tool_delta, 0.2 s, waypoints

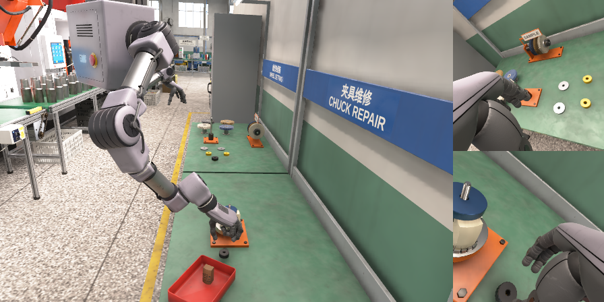R 20 603 826, 0 100 0, 100 0 10, 46, tips 15 17 124, 23 77 125, 5 77 125, -11 40 66, -27 38 60. L -291 335 1784, 0 100 0, -69 0 -72, 96, tips 15 12 123, 26 -105 124, 5 -106 125, -16 -106 122, -40 -102 103. Base. Camera 685, 2 34 94, 100 -4 0

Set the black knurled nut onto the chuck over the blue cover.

R497499504500500501501t500500500i500500500m500500500r500500500l500500500 L500500500 B500500500
